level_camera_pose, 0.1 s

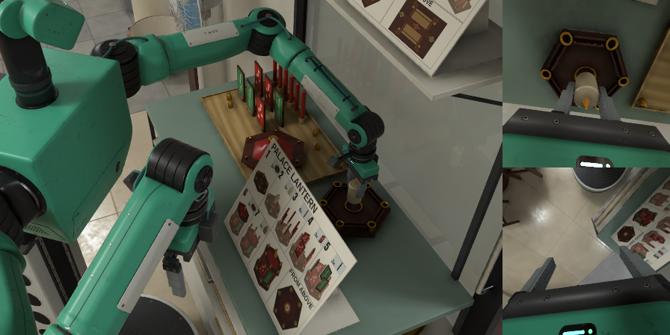R -109 756 560, 0 100 0, 31 0 95, 110. L 261 1123 1065, -1 100 0, -38 -1 93, 38. Base. Camera 2064, -1 70 72, 100 2 0
R473689390500600500531500595110 L565781516499600500462499593038 B500500500

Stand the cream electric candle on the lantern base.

R472689390500600500531500595110 L565784517500600500462500593028
